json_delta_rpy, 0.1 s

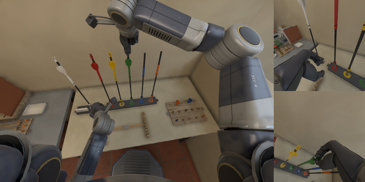R 542 63 507, 4 -4 -100, 100 8 3, 1, tips 15 37 124, 23 54 125, 6 53 125, -11 43 56, -22 42 51. L 386 214 217, 45 -10 -89, -42 -90 -11, 22, tips 16 -28 125, 24 -66 125, 7 -65 126, -10 -40 66, -21 -39 60. Base. Camera 106 3 790, 59 2 -81, 4 -100 0

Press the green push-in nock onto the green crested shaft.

{"right": {"position": {"x": 0.1, "y": -0.2, "z": -1.0}, "grip": 0.00, "thumb": {"thumb_x": 0.0, "thumb_y": -1.0, "thumb_z": 1.0}, "middle": {"middle_x": 0.8, "middle_y": 1.1, "middle_z": 1.1}}, "left": {"grip": 0.24}}
